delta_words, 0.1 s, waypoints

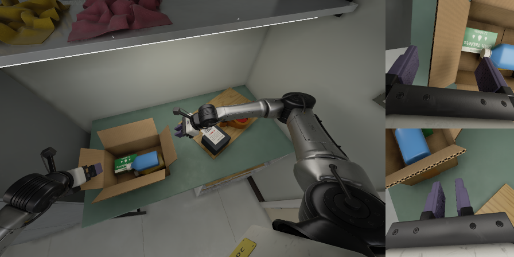R -67 532 310, -74 67 -4, -6 0 100, 20. L -414 505 115, -16 87 47, 95 0 32, 94. Base. Camera 698, 0 85 53, 100 0 0

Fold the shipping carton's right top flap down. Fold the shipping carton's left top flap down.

R left 15 up 5 near 5 L right 1 up 1 tipaway 0 B500501500
